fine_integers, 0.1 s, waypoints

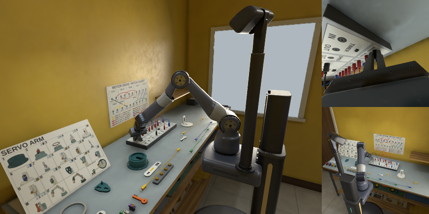R 644 120 53, 53 -32 -79, 51 86 0, 11. Base. Camera -106 1036 606, 49 -83 -27, -87 -50 -3
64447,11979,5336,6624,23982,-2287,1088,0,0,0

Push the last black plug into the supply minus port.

64396,12007,5162,6601,23963,-2261,2088,-2,12,0
